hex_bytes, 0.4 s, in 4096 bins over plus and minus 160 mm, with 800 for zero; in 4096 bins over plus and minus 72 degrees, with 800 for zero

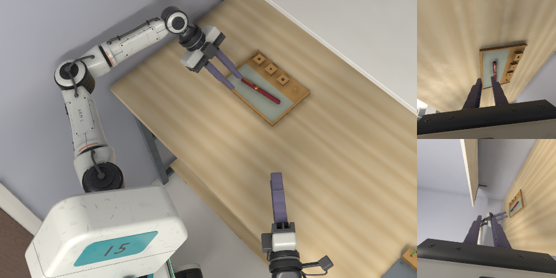R 62 1152 484, -4 0 100, 0 100 0, 30. L -32 1328 877, 56 79 -24, 62 -21 76, 27. Camera 1404, -7 89 46, 100 8 0

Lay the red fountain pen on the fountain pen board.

8018007FF800800800C4D71C69B7097387DB886C97
